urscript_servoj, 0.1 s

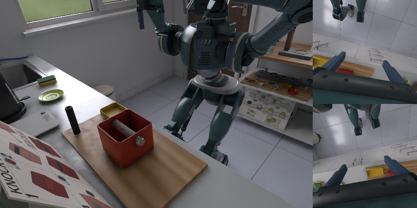R joints 156 18 -113 82 -30 102 -123, 345 -69 316, 0 0 -100, 0 100 0, 110. L joints -21 137 49 95 136 -101 39, 382 256 254, 0 0 -100, 0 100 0, 110. Torso joints 247. Base. Camera 984 602 512, -58 -62 -53, -70 71 -7
servoj([2.7181, 0.3131, -1.9796, 1.4332, -0.5238, 1.7832, -2.1409]) # right
rq_move(0) # right
servoj([-0.3595, 2.3976, 0.8567, 1.6583, 2.3749, -1.7592, 0.6743]) # left
rq_move(0) # left
set_torso([0.247])
set_base([0.000, 0.000, 0.0000])

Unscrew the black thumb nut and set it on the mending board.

servoj([2.7168, 0.3119, -1.9800, 1.4313, -0.5236, 1.7843, -2.1416]) # right
servoj([-0.3610, 2.3981, 0.8565, 1.6568, 2.3752, -1.7594, 0.6733]) # left
set_base([0.052, 0.019, -0.0177])
